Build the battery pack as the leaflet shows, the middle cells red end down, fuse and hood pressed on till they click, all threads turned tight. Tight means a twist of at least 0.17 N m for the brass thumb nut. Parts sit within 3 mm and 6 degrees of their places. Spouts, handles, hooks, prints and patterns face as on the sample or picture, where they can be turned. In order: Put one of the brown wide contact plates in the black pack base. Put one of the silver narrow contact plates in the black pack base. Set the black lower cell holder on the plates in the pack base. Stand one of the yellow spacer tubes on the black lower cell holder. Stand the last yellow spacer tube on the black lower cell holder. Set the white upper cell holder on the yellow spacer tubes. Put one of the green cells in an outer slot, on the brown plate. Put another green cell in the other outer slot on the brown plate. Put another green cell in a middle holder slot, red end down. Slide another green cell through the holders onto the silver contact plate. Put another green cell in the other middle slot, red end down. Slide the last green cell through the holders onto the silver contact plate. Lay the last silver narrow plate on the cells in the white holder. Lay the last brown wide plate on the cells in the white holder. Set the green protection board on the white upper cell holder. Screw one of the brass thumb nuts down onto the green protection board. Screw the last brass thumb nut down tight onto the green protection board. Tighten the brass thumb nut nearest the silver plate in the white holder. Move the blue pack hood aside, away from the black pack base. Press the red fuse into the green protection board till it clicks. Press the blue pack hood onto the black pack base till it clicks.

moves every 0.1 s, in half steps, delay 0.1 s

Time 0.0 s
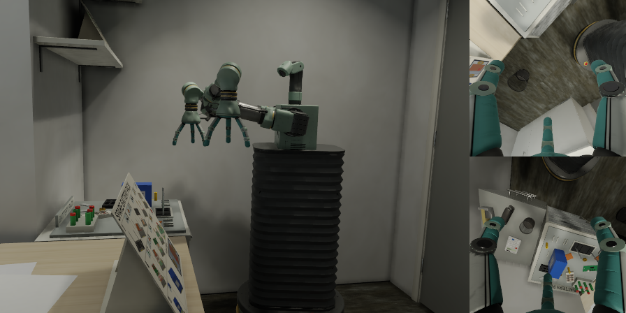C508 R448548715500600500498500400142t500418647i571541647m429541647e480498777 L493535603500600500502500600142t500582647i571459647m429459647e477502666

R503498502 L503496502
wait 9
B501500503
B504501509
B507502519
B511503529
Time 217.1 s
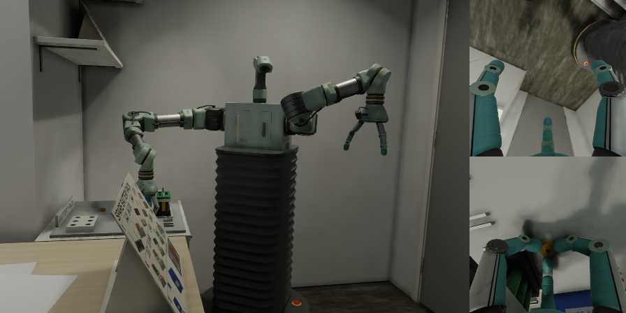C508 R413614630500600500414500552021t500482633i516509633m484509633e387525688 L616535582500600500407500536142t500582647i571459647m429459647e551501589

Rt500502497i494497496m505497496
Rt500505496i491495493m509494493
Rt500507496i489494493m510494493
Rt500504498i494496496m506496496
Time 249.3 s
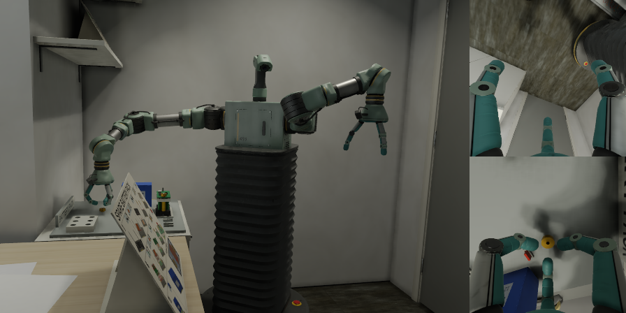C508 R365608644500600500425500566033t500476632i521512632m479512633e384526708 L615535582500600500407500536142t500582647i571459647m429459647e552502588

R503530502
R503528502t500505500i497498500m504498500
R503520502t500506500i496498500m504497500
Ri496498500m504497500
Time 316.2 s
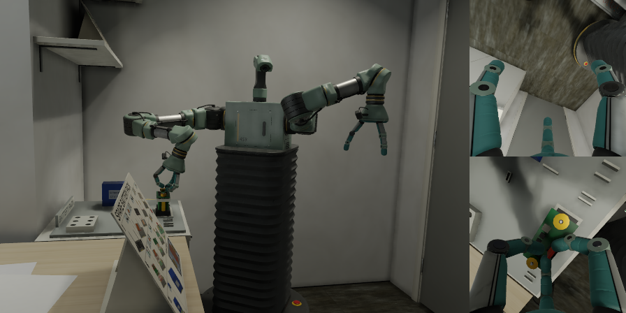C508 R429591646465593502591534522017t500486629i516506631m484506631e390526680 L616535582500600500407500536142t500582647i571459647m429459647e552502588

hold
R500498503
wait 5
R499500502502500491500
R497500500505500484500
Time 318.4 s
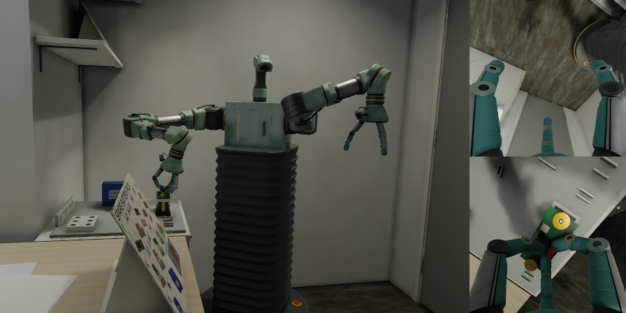C508 R429592645472596504594527523017t500486629i516506631m484506631e389528684 L616535582500600500407500536142t500582647i571459647m429459647e551502588

hold
R500502503
hold
hold
hold
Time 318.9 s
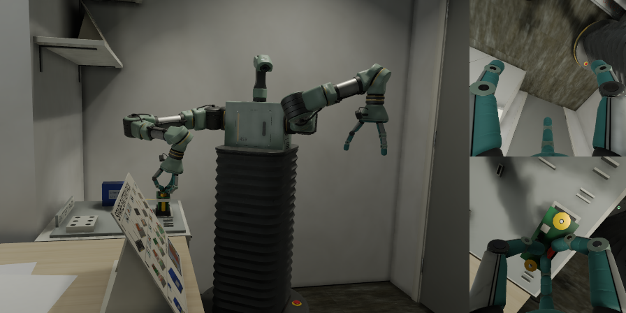C508 R429593645472596504594527523016t500486629i516506631m484505631e389528684 L616535582500600500407500536142t500582647i571459647m429459647e551502588

hold
R500498500
R500500500
hold
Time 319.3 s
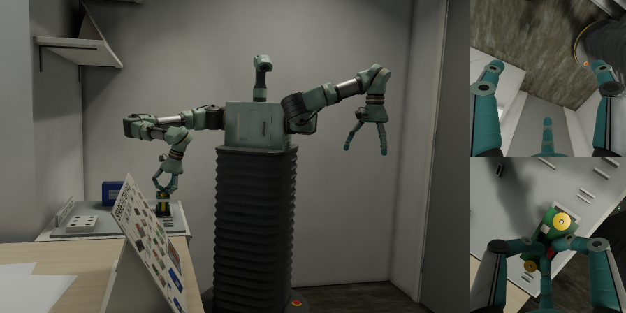C508 R429593646472596504594526523016t500486629i516506631m484505631e389529684 L616535582500600500407500536142t500582647i571459647m429459647e551502588

R499500502
hold
hold
hold
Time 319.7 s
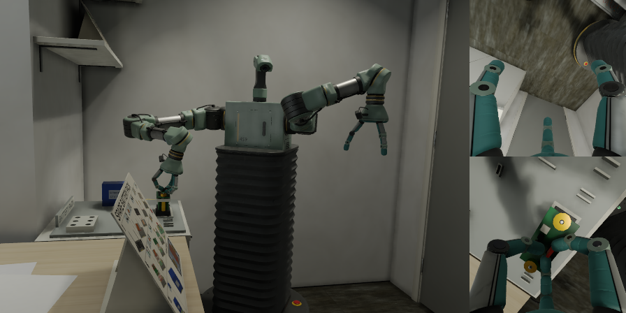C508 R429593645472596504594526523016t500486629i516506631m484506631e389529684 L616535582500600500407500536142t500582647i571459647m429459647e551502588

R497500500t500499500i494500497m506500497
R496500499t500498501i495501498m504501498
Rt500497502i496501499m503502499
R497498500i496502499
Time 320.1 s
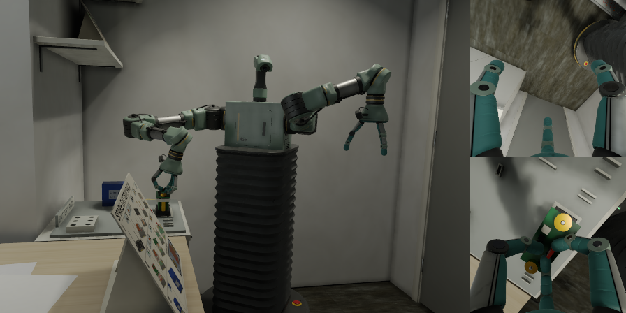C508 R428594645472596504594526523018t500484630i517506631m484506631e389529685 L616535582500600500407500536142t500582647i571459647m429459647e551502588

Rt500498501i497502499m502502499
hold
Rm502501499
Rt500499500i498501499m502501500
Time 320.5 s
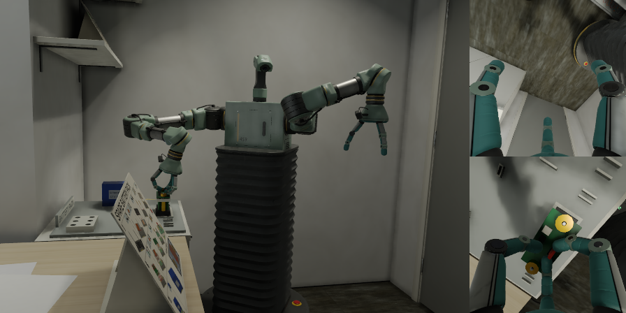C508 R428593645472596504594526523020t500482631i517508631m484508631e389529685 L616535582500600500407500536142t500582647i571459647m429459647e551502588

hold
hold
Ri498500500m501500500
hold
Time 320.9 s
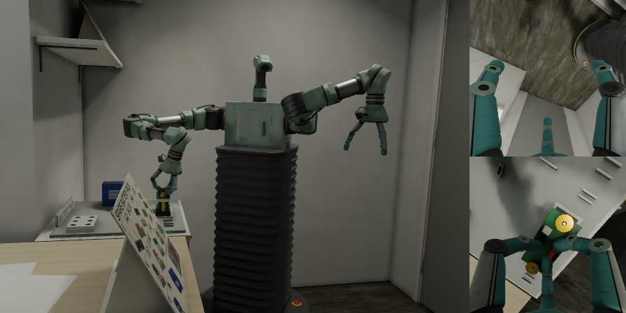C508 R428593645472596504594526523021t500481631i517508631m484508631e389529685 L616535582500600500407500536142t500582647i571459647m429459647e551502588

hold
hold
hold
hold
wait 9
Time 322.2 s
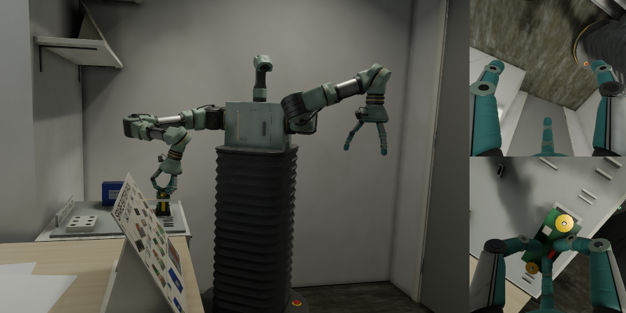C508 R428593645472596504594526523021t500481631i517508632m484508632e389529685 L616535582500600500407500536142t500582647i571459647m429459647e551502588

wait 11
Rm501501500
Rt500498501i500501500m500502500
Rt500497502i502502501m498502501
Rt500497501i502503501m497502501
Ri502503501
Rt500499500
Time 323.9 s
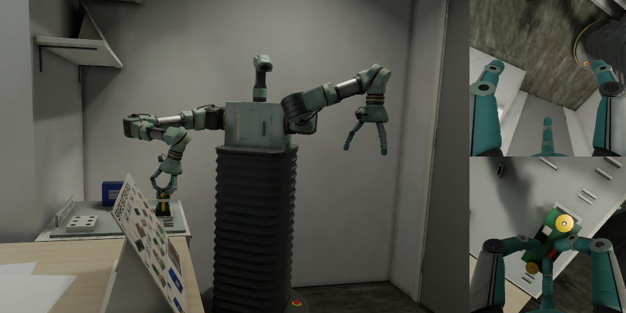C508 R428593645472596504594526523026t500479632i518510632m482510632e389529685 L616535582500600500407500536142t500582647i571459647m429459647e551502588

R500496503499500494500m498502501
R499490502498500486500m499501500
R498484503496500475500
R496482502495500469500
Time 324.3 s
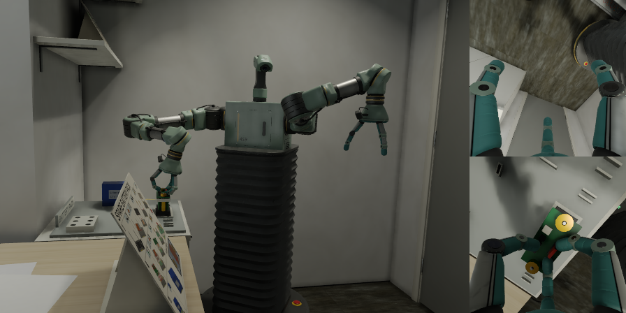C508 R428593645474597503594524523029t500478632i519511633m481511633e388529686 L616535582500600500407500536142t500582647i571459647m429459647e551502588

R498482503495500466500
R496484502495500466500
R499488502495502469500t500505500i496497500m504498500
R500492503
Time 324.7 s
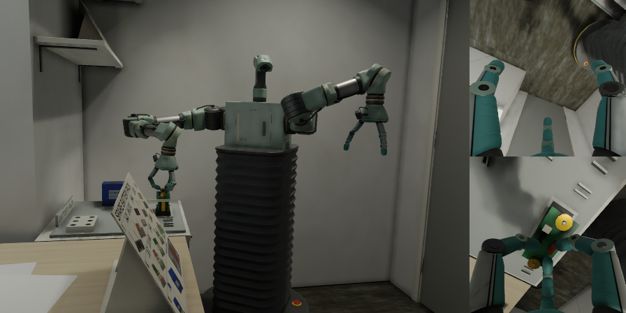C508 R428591645491600501597508523029t500478632i519511633m480511632e386529696 L616535582500600500407500536142t500582647i571459647m429459647e552502588

Rt500505500i496497500m504498500
R505496504500502497500t500504500i495497500m504498500
R505498504t500503500i495498500m504498500
R506498505500502500500t500504500i495497500m504497500
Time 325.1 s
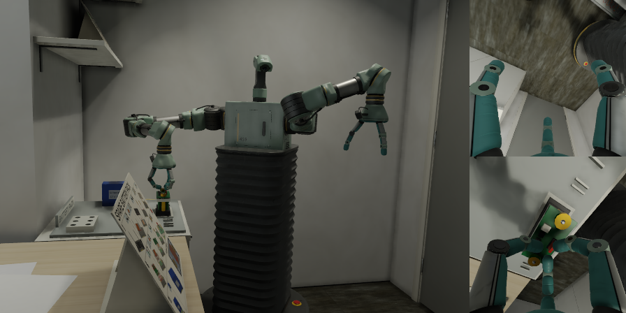C508 R428590645500600500598500522018t500484633i515508633m485509632e385530701 L616535582500600500407500536142t500582647i571459647m429459647e552502588

R506498505500502500500t500504500i495497500m504497500
R506498505t500504500i495497500m504497500
R505500504500504500500t500504500i495497500m504498500
R503504502t500505500i495497499m504498500
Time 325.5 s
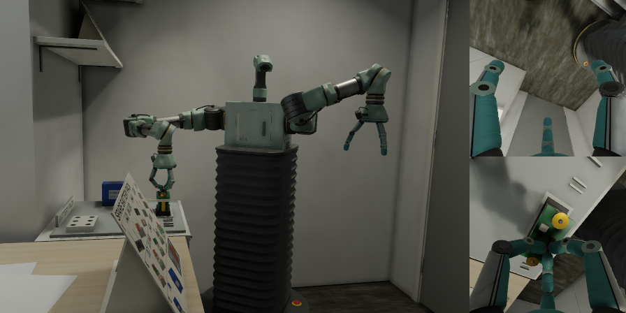C508 R429590646500600500598500521006t500489633i509505633m490506633e385530701 L616535582500600500407500536142t500582647i571459647m429459647e551502588

R503508502t500505500m504498500
R502510501t500505500m505498500
R502512501t500502498i496497497m503498498
R502514501t500503497i495497497m504498497
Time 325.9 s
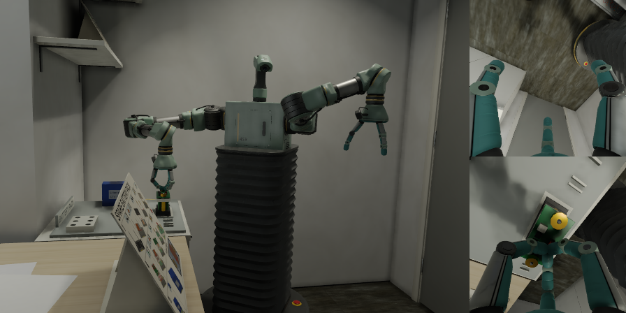C508 R429591646500600500598500519000t500493634i506504633m493504633e385531701 L616535582500600500407500536142t500582647i571459647m429459647e551502588

R502518501
R499520502
R499520502
R499520502t500503499i495499499
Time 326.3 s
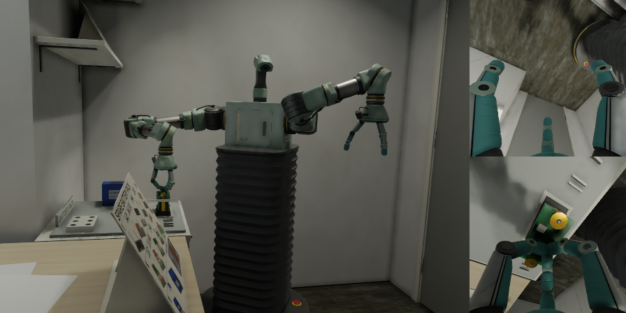C508 R429592646500600500598500519000t500492633i506502632m493503632e385531701 L616535582500600500407500536142t500582647i571459647m429459647e551502588

Rt500502499
hold
Ri495499499
hold
R499514502m503499500
R499494502i495500500
R496468502t500501500i496500500
R484448508t500494504i504504505m495503505
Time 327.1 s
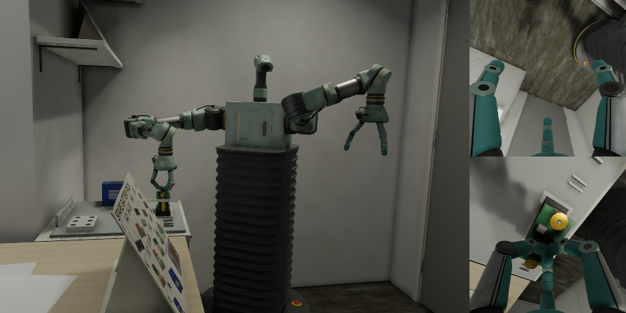C508 R429592646500600500598500519000t500492632i506503631m493503631e385531701 L616535582500600500407500536142t500582647i571459647m429459647e551502588

R465436517t500473512i523515512m478513512
R433446533t500460513i537523513m465521513
R403462547500498500500t500463508i534520509m468519509
R373478557t500479502m480512503
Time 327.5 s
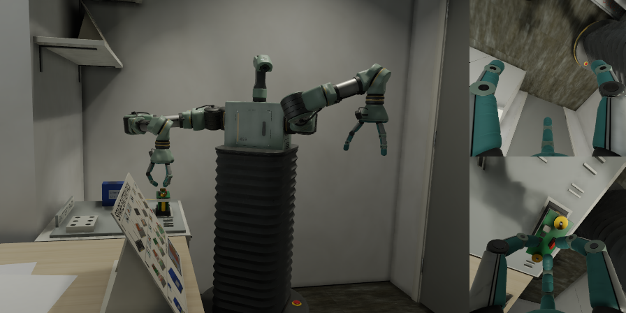C508 R423584648500600500598500519060t500460646i532520646m468518645e384525709 L616535582500600500407500536142t500582647i571459647m429459647e552502588

R356484563
R347486565500498500500t500498500i503501500
R345486567499498502500
R347486568
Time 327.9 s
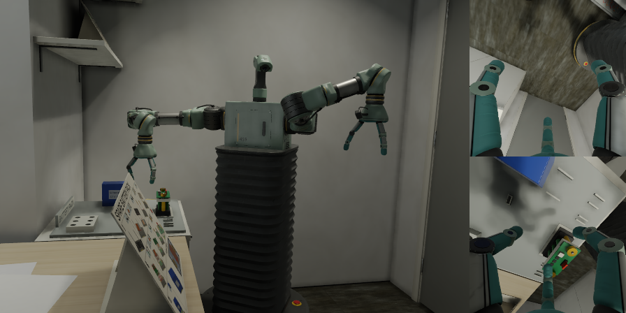C508 R403581657501600500598499520089t500447646i545527647m455526646e384522724 L616535582500600500407500536142t500582647i571459647m429459647e552502588

R350486568t500501500i500499500
R359488562
R374492556
R403502543
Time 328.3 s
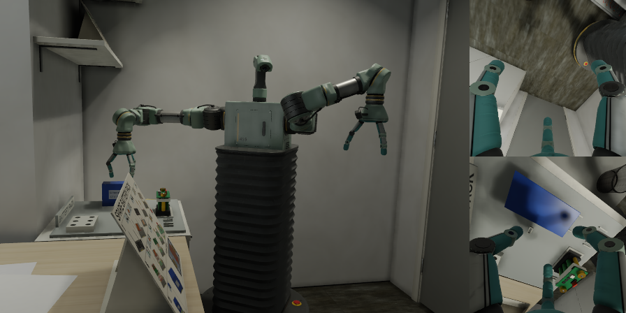C508 R379580667501600500598499521089t500447647i546527647m455526646e386519738 L615535582500600500407500536142t500582647i571459647m429459647e551502588

R433514530
R464518518
R486516509
R496510505500498500500
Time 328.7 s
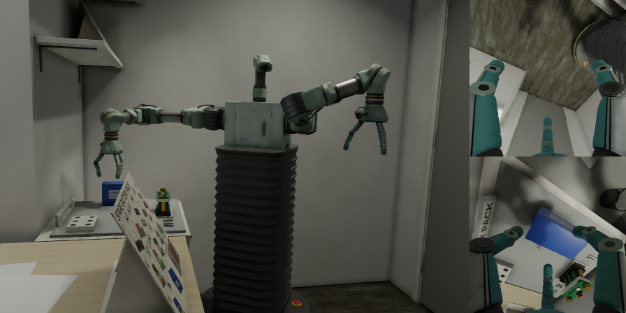C508 R366581673501600500598500521089t500447647i546526647m455526646e387518740 L615535582500600500407500536142t500582647i571459647m429459647e552502588

R502506501
hold
hold
hold
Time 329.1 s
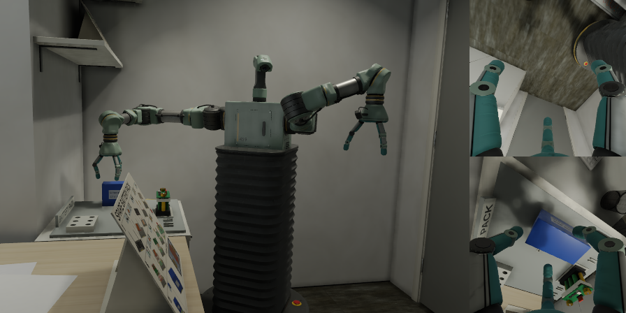C508 R365583673501600500598499522089t500447647i546526647m455526646e387519740 L615535582500600500407500536142t500582647i571459647m429459647e552502588

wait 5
R504496501
hold
hold
hold
R502510501
R503526500
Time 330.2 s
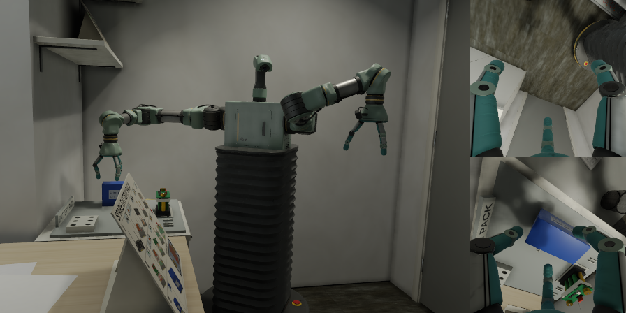C508 R365583673501600500598499522089t500447647i546526647m455526646e387519740 L615535582500600500407500536142t500582647i571459647m429459647e552502588

R503546500
R504554501
R503552502
R503542502500502503500t500504500i497498500m504498500
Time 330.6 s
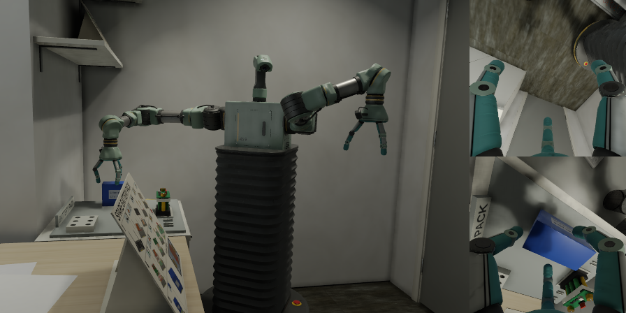C508 R365589673501600500598499522089t500447647i546526647m455526646e387520740 L615535582500600500407500536142t500582647i571459647m429459647e552502588

R502526501t500512496i490494496m510494495
R502514501t500512495i490494496m510494495
R502504501500500500500t500504499i496498499m503498500
Rt500506500i492496500m508495500
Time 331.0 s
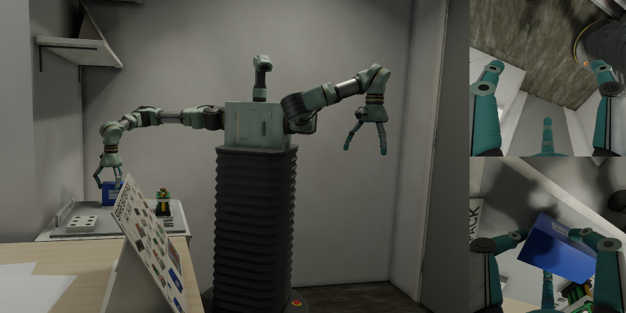C508 R365595673500600500598500521070t500457644i538522644m463522643e386520739 L615535582500600500407500536142t500582647i571459647m429459647e552502588

Rt500512499i485491498m516491497
Rt500517496i478488494m522487493
hold
Rm520489493
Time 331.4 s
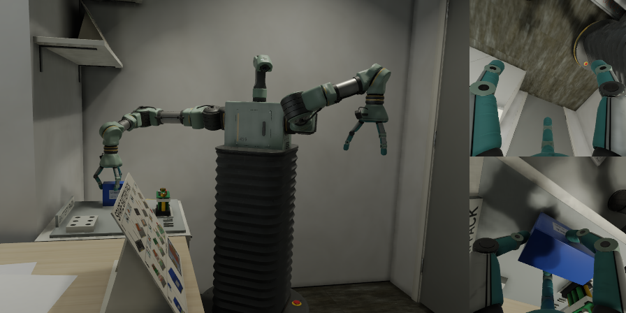C508 R365595673500600500598500521064t500460644i535520645m465520644e386521739 L615535582500600500407500536142t500582647i571459647m429459647e552502588

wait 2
R510482497500494500500
R522466491500486500500
R551448475499466502500
R583438459499444502500
R614432440500422500500
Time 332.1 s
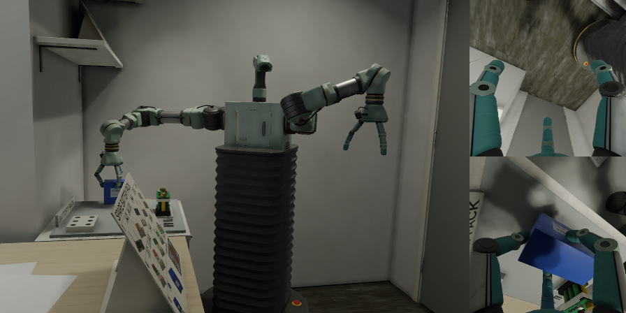C508 R368592672500600500596500527064t500460644i535520645m465520644e386520739 L615535582500600500407500536142t500582647i571459647m429459647e551502588

R634428430500408500500e487498440 Le500502500
R644426423500402500500
R646426424500398500500
R649426424500398500500
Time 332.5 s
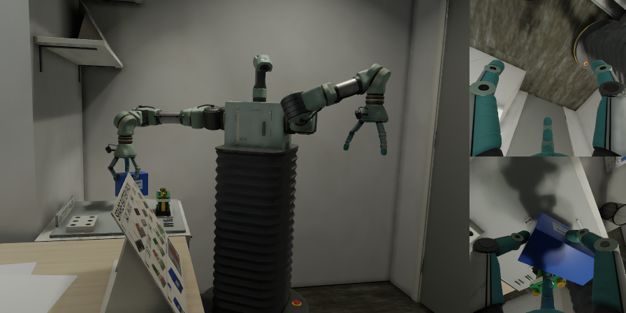C508 R386582661499600500574501567064t500460644i535520645m465520644e385520732 L616535582500600500407500536142t500582647i571459647m429459647e552502588

R648428425501396498500
R646428427501400498500m521490493
R639432431501404498500
R620446439500418500500e514472371
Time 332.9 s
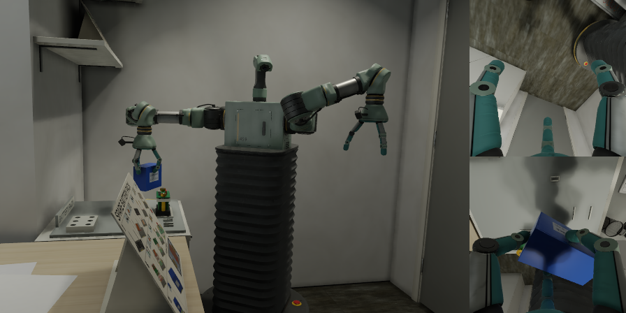C508 R412569647500600500521500598064t500461644i535520645m465520644e383517708 L615535582500600500407500536142t500582647i571459647m429459647e551502588

R599466451500432500500e516474395
R567498467500454500500
R542524481498472499500
R520530493
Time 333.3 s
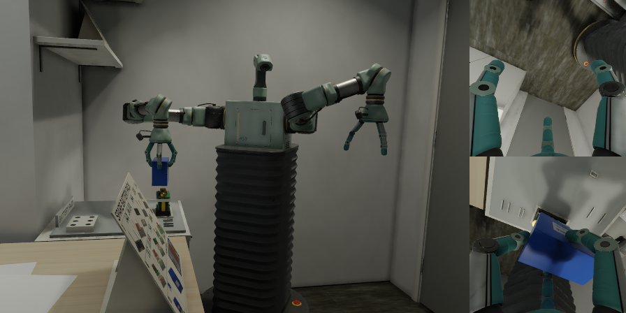C508 R426564640499600500486500599064t500461644i535520645m465520644e385514696 L616535582500600500407500536142t500582647i571459647m429459647e551502588

R508524499498494499500
R503514502
R502506501
R502502501
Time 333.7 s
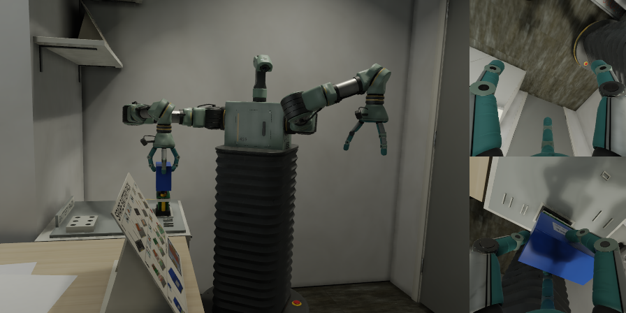C508 R429569639500600499480501598064t500461644i535520645m465520644e385517694 L616535582500600500407500536142t500582647i571459647m429459647e551502588

hold
hold
hold
hold
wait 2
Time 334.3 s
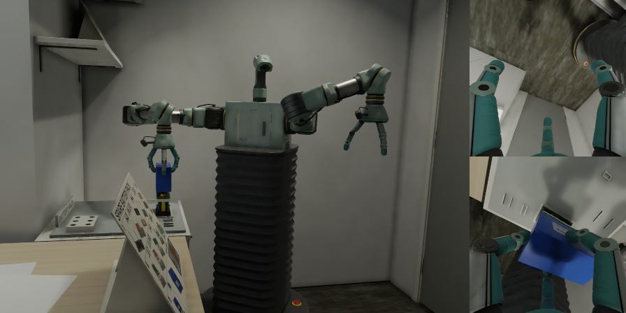C508 R429570639500600499480501598064t500461644i535520645m465520644e385517694 L616535582500600500407500536142t500582647i571459647m429459647e552502588

R500498503
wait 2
R500500503
R502504501503500500500
R502508501
R503510500
R502510501
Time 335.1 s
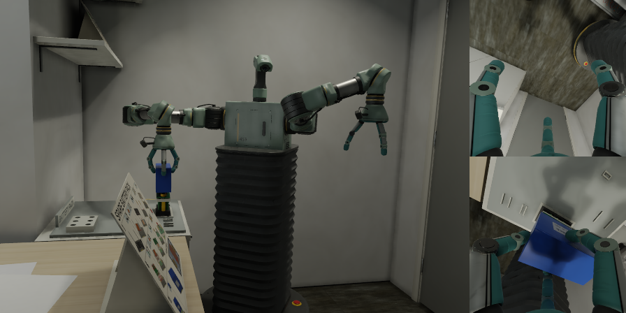C508 R429571639500600500480500598064t500461644i535520645m465520644e385518694 L616535582500600500407500536142t500582647i571459647m429459647e551502588

R502510501
R503512502i479490494m521491493
R503512502
R502516501
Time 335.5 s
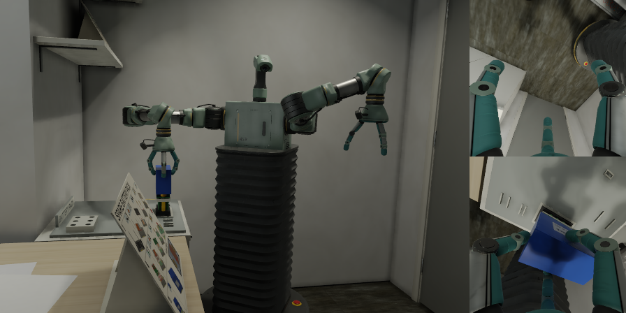C508 R429572639500600501480500598064t500461644i535520645m465520644e385518694 L616535582500600500407500536142t500582647i571459647m429459647e551502588

R500496500
hold
Rt500511498i478487493m521487493
hold
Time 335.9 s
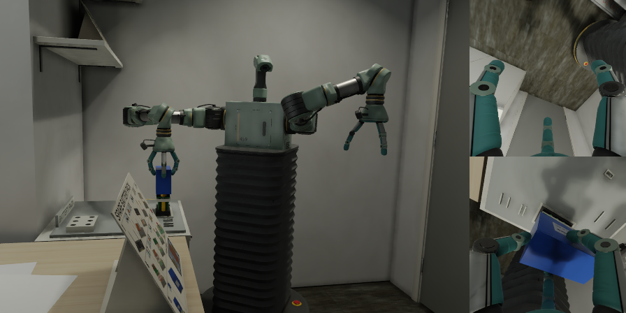C508 R429572639500600500481500598064t500462643i536521645m465522644e385518694 L616535582500600500407500536142t500582647i571459647m429459647e551502588

hold
hold
Ri478489493m521490493
R500500503
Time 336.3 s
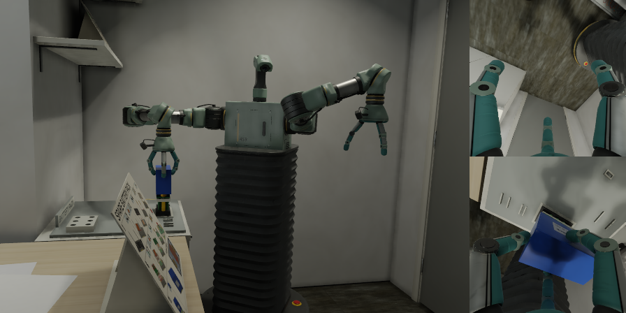C508 R429572639500600500480500598064t500461644i535521645m465520644e385518694 L616535582500600500407500536142t500582647i571459647m429459647e551502588

R499500502
hold
R502500501
R504500501
R506500502
R506500502
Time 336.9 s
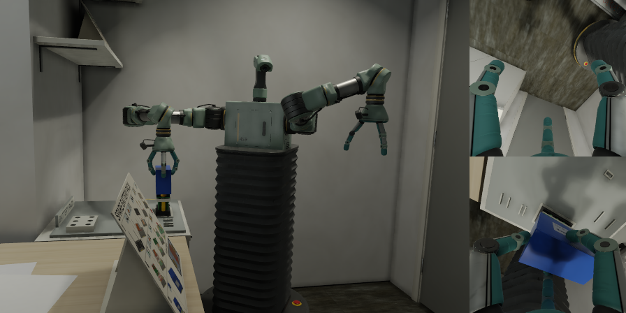C508 R428572639500600500480500598064t500461644i535521645m465521644e385518694 L616535582500600500407500536142t500582647i571459647m429459647e551502588

hold
R505500504
R502500504
R499500504
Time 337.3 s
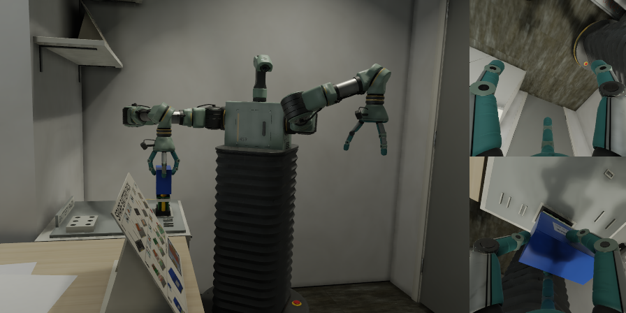C508 R429572639500600500481500598064t500461644i535521645m465521644e386518694 L616535582500600500407500536142t500582647i571459647m429459647e551502588

R496500502
hold
R500500500
hold
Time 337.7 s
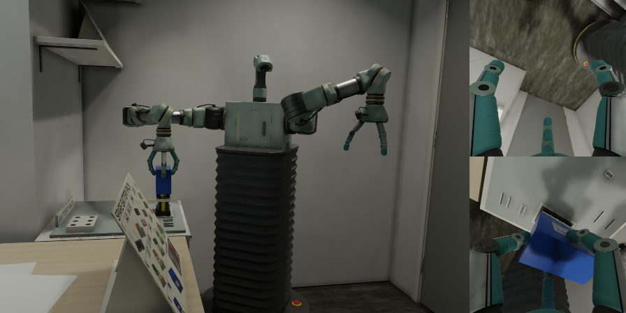C508 R428572639500600500480500598064t500461644i535521645m465521644e385518694 L616535582500600500407500536142t500582647i571459647m429459647e551502588

R504500501
hold
Rt500513497i477490493
hold
hold
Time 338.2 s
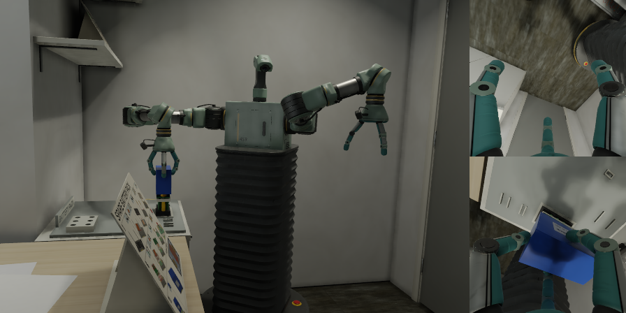C508 R429572639500600500480500598064t500462644i535521645m465521644e385518694 L616535582500600500407500536142t500582647i571459647m429459647e551502588

hold
R502502501
R502506501
R502512501
R500516503
R500520503m522490493
R500496500
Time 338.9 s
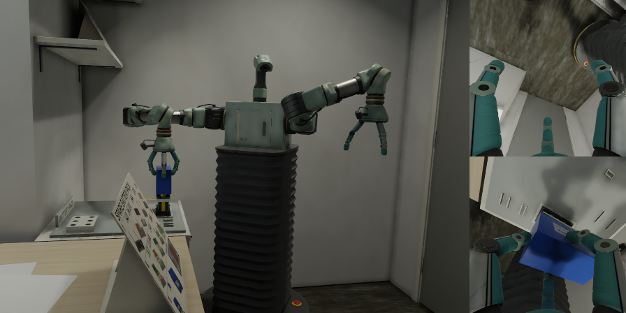C508 R429573639500600500480500598064t500463643i535522645m465522644e385519694 L616535582500600500407500536142t500582647i571459647m429459647e551502588

hold
hold
hold
hold
